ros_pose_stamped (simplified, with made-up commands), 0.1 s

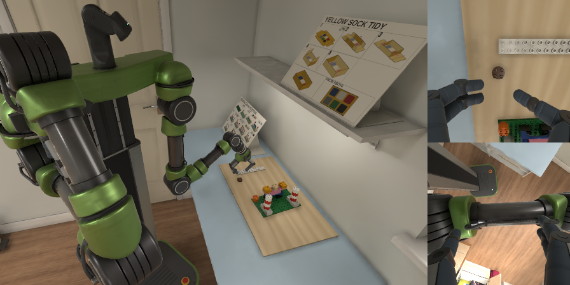R 248 -233 1394, 0 0 -100, 100 0 0, 126, tips 0 -75 146, 12 74 147, -12 74 147. L 198 565 858, 0 0 -100, 60 80 0, 43, tips 0 31 129, 12 -30 131, -12 -29 130. Base. Camera 726 -324 1699, -54 65 -54, 76 65 2
right_pose: {position: {x: 0.2478, y: -0.2325, z: 1.3943}, orientation: {x: -0.707, y: -0.707, z: 0.001, w: 0.000}}
right_gripper: {position: 0.1261}
right_thumb: {thumb_x: 0.0000, thumb_y: -0.0748, thumb_z: 0.1456}
right_index: {index_x: 0.0115, index_y: 0.0736, index_z: 0.1467}
right_middle: {middle_x: -0.0115, middle_y: 0.0736, middle_z: 0.1467}
left_pose: {position: {x: 0.1983, y: 0.5647, z: 0.8583}, orientation: {x: 0.319, y: 0.948, z: -0.001, w: 0.001}}
left_gripper: {position: 0.0432}
left_thumb: {thumb_x: 0.0000, thumb_y: 0.0307, thumb_z: 0.1290}
left_index: {index_x: 0.0115, index_y: -0.0299, index_z: 0.1306}
left_middle: {middle_x: -0.0115, middle_y: -0.0293, middle_z: 0.1303}
base: {forward: 0.0000, left: 0.0000, turn_left: 0.000}

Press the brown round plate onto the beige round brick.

right_pose: {position: {x: 0.2480, y: -0.2326, z: 1.3943}, orientation: {x: -0.707, y: -0.707, z: 0.001, w: 0.000}}
left_pose: {position: {x: 0.1927, y: 0.5671, z: 0.8433}, orientation: {x: 0.308, y: 0.951, z: 0.000, w: 0.000}}
left_gripper: {position: 0.0434}
left_thumb: {thumb_x: 0.0000, thumb_y: 0.0312, thumb_z: 0.1289}
left_index: {index_x: 0.0115, index_y: -0.0296, index_z: 0.1302}
left_middle: {middle_x: -0.0115, middle_y: -0.0296, middle_z: 0.1304}
